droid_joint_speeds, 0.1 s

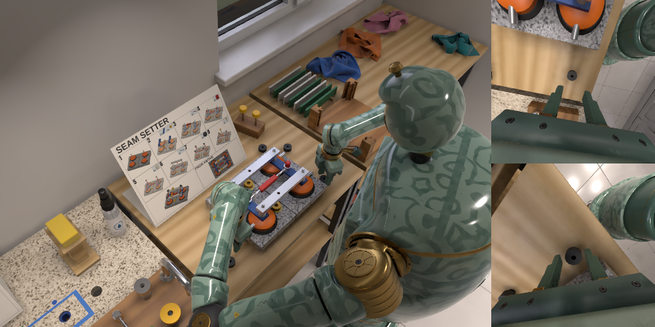R joints 13 61 -45 131 77 -103 -137, 273 -280 29, 0 0 -100, -71 70 0, 44. L joints 64 40 -71 117 109 -121 9, 395 155 141, 0 0 -100, -97 26 0, 38. Torso joints 366. Base. Camera 114 613 1123, 30 -57 -77, -87 -49 2

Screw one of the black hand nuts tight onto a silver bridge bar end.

[0.01, -0.06, -0.02, -0.08, -0.04, 0.02, -0.04, 0.60, 0.00, 0.00, 0.00, -0.01, 0.00, 0.00, -0.01, 0.66, 0.000, 0.000, 0.000, 0.00]
